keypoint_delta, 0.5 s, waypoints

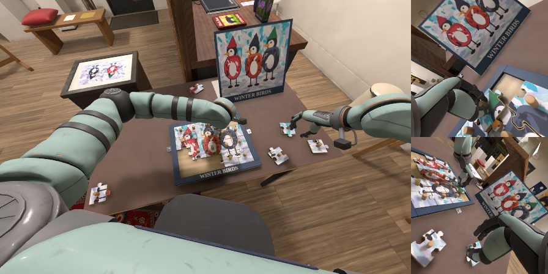R 305 416 255, -1 100 0, -50 0 87, 26, tips 13 20 104, 20 59 106, 6 59 105. L 37 489 361, 0 100 3, 7 3 -100, 3, tips 12 -30 104, 20 -48 105, 5 -45 105. Camera 529, -4 87 50, 100 4 0

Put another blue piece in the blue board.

R500500500502500497498500504t500500500i500500500m500500500 L500508500500500504500500496t500492498i499506498m500503498
